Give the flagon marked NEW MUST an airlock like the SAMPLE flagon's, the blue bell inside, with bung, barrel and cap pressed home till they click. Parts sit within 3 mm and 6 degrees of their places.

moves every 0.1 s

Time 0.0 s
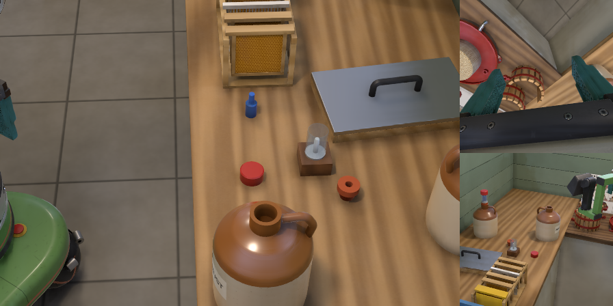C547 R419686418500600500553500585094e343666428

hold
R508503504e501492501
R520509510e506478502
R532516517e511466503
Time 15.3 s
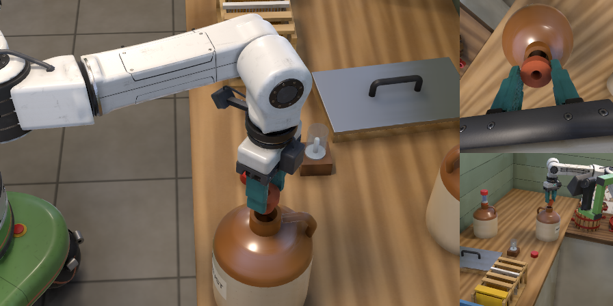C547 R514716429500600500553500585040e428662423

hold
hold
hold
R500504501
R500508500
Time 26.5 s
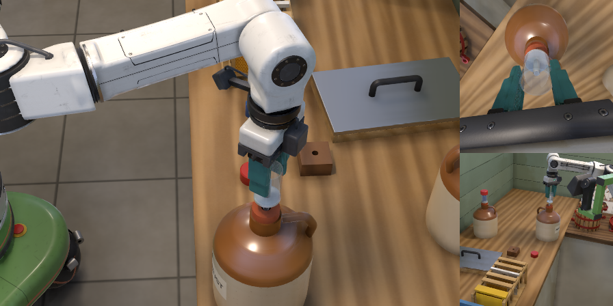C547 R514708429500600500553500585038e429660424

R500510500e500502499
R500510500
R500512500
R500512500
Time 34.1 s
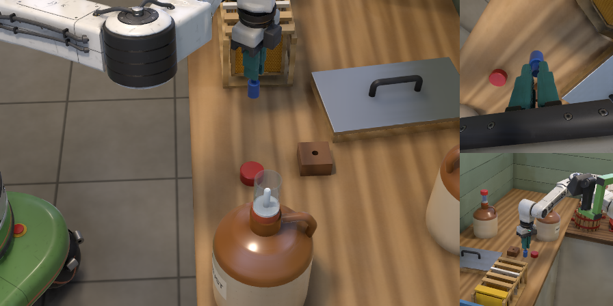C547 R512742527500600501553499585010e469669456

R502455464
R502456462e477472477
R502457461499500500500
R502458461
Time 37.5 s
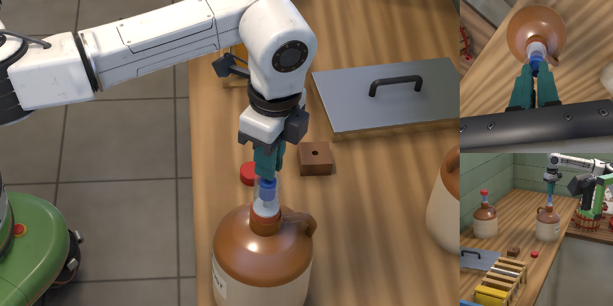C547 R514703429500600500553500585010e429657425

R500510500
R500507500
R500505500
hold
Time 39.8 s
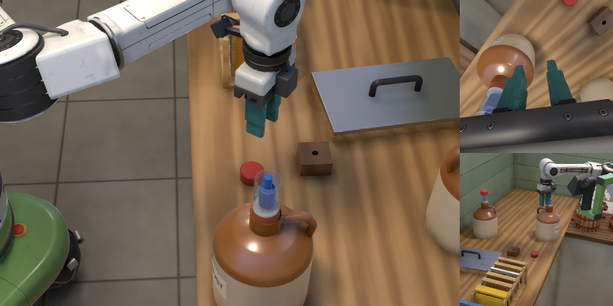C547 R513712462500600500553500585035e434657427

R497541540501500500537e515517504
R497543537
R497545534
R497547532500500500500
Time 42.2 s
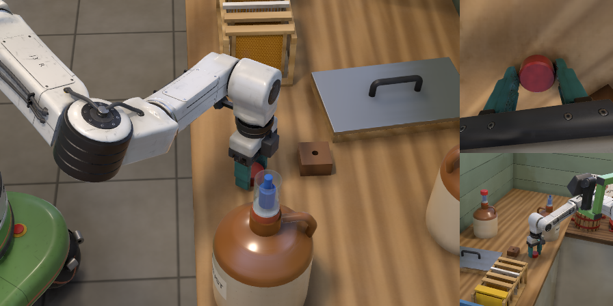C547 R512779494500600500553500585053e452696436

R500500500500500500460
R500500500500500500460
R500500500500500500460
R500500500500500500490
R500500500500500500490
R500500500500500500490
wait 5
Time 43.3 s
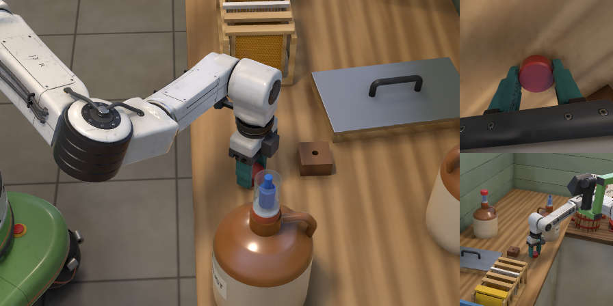C547 R512779494500600500553500585045e452696436

R500485500e500489498
R500470498e499480496
R500457493e495472492
R500452487
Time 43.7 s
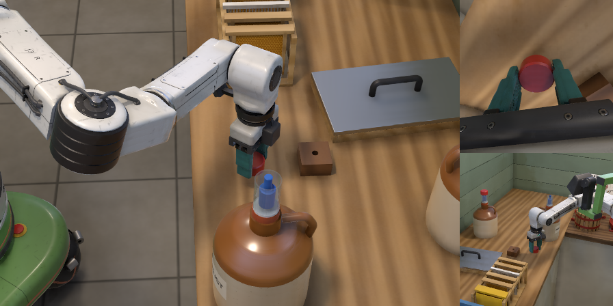C547 R512768492500600500553500585045e451688435

R501449483
R502449479e487466490
R502450477
R502451476
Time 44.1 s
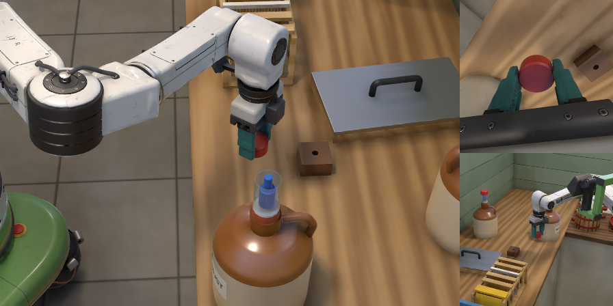C547 R512749485500600500553500585045e446675430

R502452475
R502453473e485473494
R502453471e485473495
R502454470e485476496
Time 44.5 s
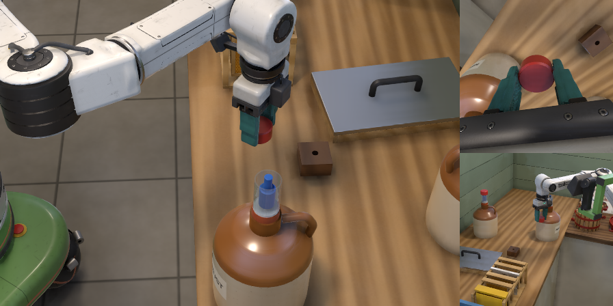C547 R513729474500600500553500585045e439664428

R502457468e486479497
R503459465
R503461462
R503465459
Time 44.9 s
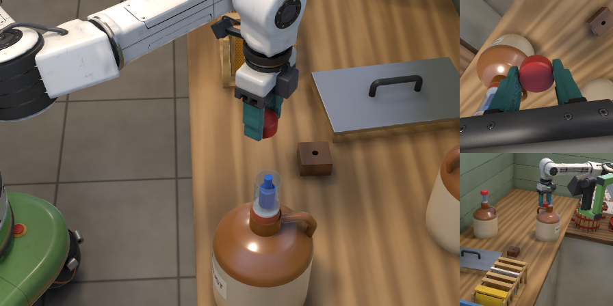C547 R513708457500600500553500585045e433656427

R503469456
R504475454e493490500
R504482452
R503490456
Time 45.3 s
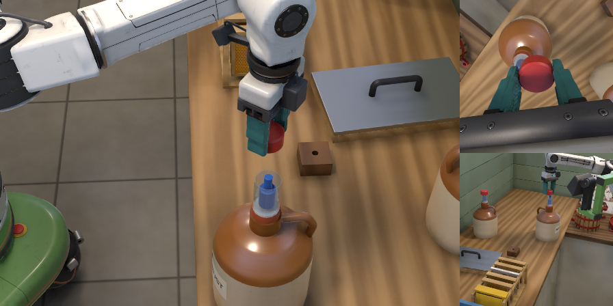C547 R514698440500600501553500585045e430653426

R502504470
R501514485
R501512494
hold
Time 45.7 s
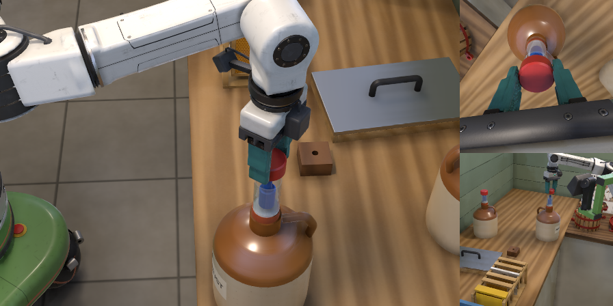C547 R514701429500600500553500585045e430656425

hold
hold
R500504501
R500508501
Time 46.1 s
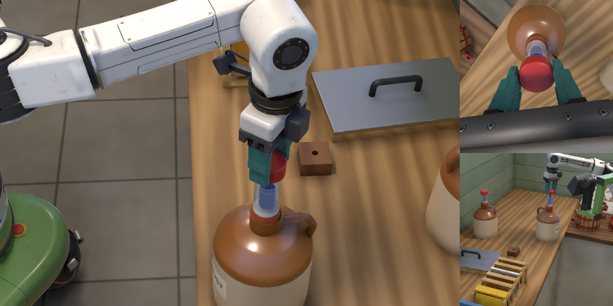C547 R514702429500600500553500585045e430656425

R499510500
R499509500
R500510500
R500510500
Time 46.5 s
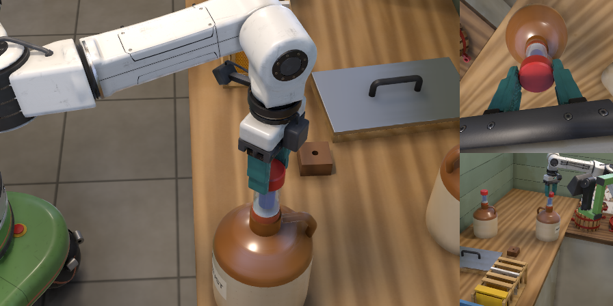C547 R514706429500600500553500585045e429659424

R500509500e499502499
R500508500e498501499
R500506500
R500507500
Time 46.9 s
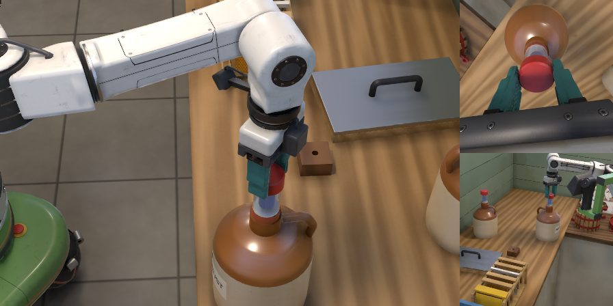C547 R514708429500600500553500585045e429659424

R500507500
hold
hold
R500503500
R500500500
R500499500
hold
hold
R500499500500500500515
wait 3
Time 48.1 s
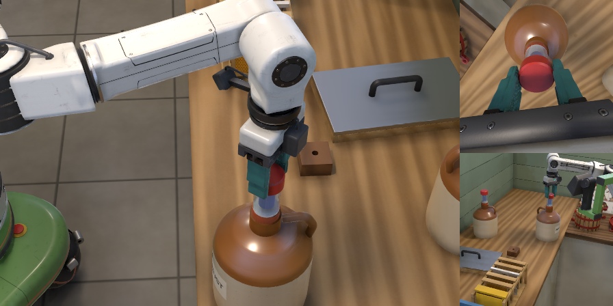C547 R514708429500600500553500585048e429660424

hold
hold
hold
hold
R500493500500500500534
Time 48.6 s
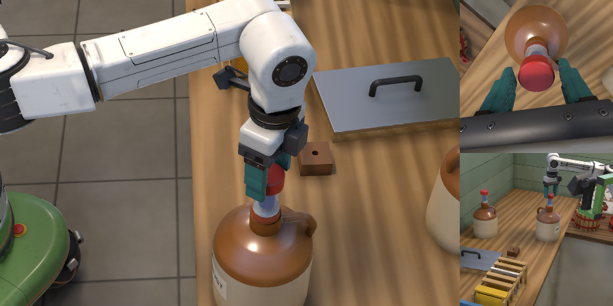C547 R514708429500600500553500585060e429659424

R500480500
R495467503
R488460507e492476504
R480462511e484475502
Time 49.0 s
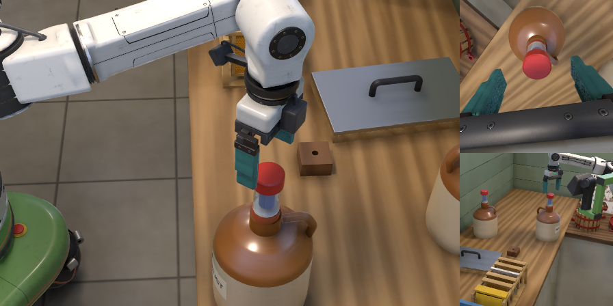C547 R512696430500600500553500585094e428653425

R472471516e477480498
R470481517e475486495
R474487514e479489496
R484492509
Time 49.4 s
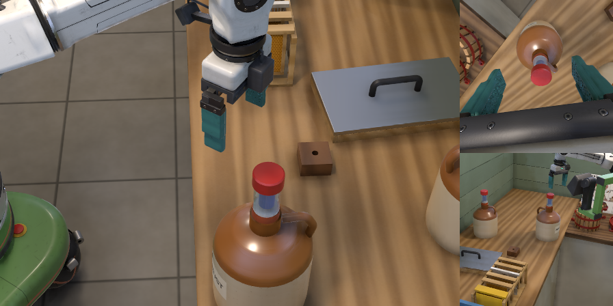C547 R502687436500600500553500585094e418646424

R493497504
R498499501
hold
hold
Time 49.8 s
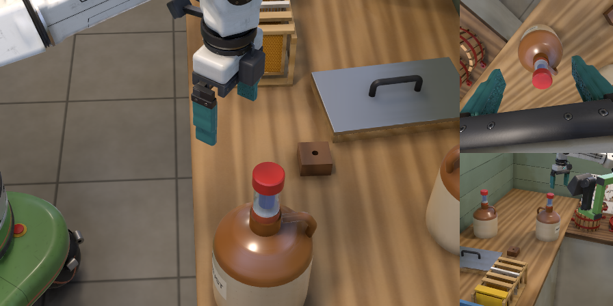C547 R499685438500600500553500585094e417645424

hold
hold
hold
hold
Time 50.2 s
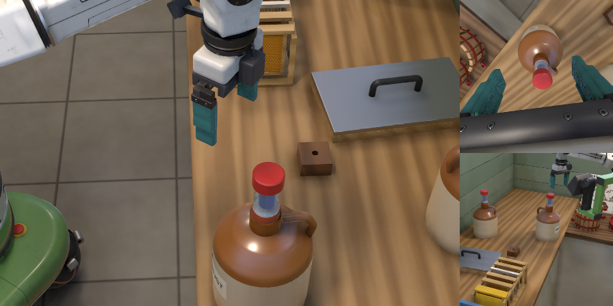C547 R499685438500600500553500585094e417645424

hold
hold
hold
hold
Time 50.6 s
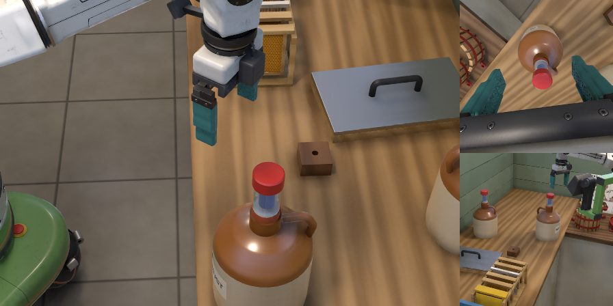C547 R500685438500600500553500585094e417645424

done
